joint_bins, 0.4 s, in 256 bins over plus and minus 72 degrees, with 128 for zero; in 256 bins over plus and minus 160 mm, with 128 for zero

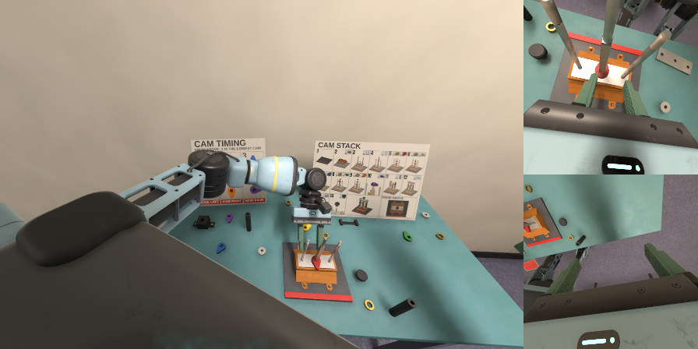R joints 128 58 -109 99 -74 93 15, 446 -344 316, 1 1 -100, 42 -91 -1, 109. L joints 84 15 -97 67 122 -86 71, 398 30 79, -61 -29 -74, -42 91 0, 44. Torso joints 514. Base. Camera 92 39 598, 68 35 -65, 46 -89 0

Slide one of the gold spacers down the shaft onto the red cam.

128 128 128 128 128 128 128 253 130 132 126 125 130 125 121 101 128 128 128 128
